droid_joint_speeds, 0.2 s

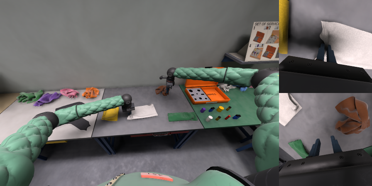R joints 84 52 -105 94 84 -71 -31, 806 -346 942, 0 0 -100, 97 -26 0, 35. L joints 53 33 -82 105 57 -83 76, 656 42 813, 1 -4 -100, 10 -99 4, 9. Torso joints 819. Base. Head -5 44. Camera 146 -10 1581, 71 -6 -70, -9 -100 0

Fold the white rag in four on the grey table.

[0.00, 0.00, 0.00, 0.00, 0.00, 0.00, 0.00, 0.68, 0.00, -0.02, 0.00, -0.01, 0.00, -0.01, 0.01, 0.94, 0.000, 0.000, 0.000, 0.00, 0.00, 0.00]
